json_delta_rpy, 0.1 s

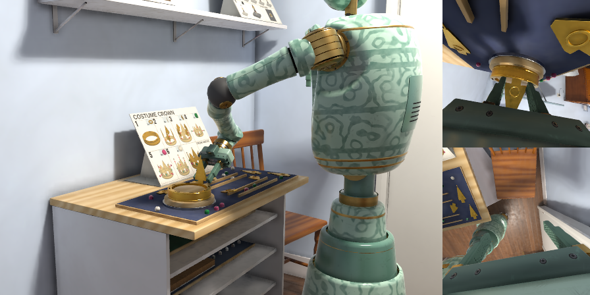R 351 -448 370, 0 0 -100, 0 -100 0, 110. L 434 284 79, 1 79 -61, -100 1 0, 43. Base. Camera -443 1532 438, 54 -83 -17, -84 -54 0

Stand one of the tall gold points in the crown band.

{"left": {"position": {"x": -0.6, "y": 0.2, "z": -3.1}, "grip": 0.30}}
